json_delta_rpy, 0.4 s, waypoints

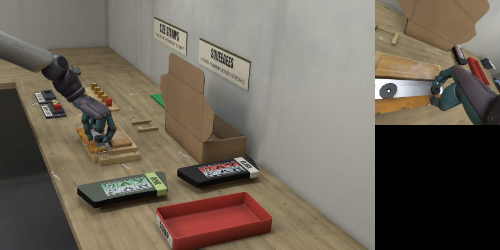R 615 -65 63, -1 0 -100, 98 -21 -1, 29, tips 15 24 124, 25 67 126, 7 69 125, -11 42 56, -22 42 51. Base. Camera 684 -1385 631, 14 92 -37, 99 -13 4

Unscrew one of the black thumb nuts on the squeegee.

{"arm": {"position": {"x": 1.4, "y": -0.8, "z": 1.8}, "rotation": {"roll": 0.3, "pitch": -0.7, "yaw": -58.3}, "thumb": {"thumb_x": 0.1, "thumb_y": -0.1, "thumb_z": 0.0}, "index": {"index_x": -0.8, "index_y": 1.6, "index_z": -0.9}, "middle": {"middle_x": 0.0, "middle_y": 0.1, "middle_z": 0.0}, "ring": {"ring_x": 0.0, "ring_y": -1.0, "ring_z": 2.0}, "little": {"little_x": 0.0, "little_y": -1.0, "little_z": 2.0}}, "base": {"forward": -0.1, "left": 0.0, "turn_left": 0.0}}
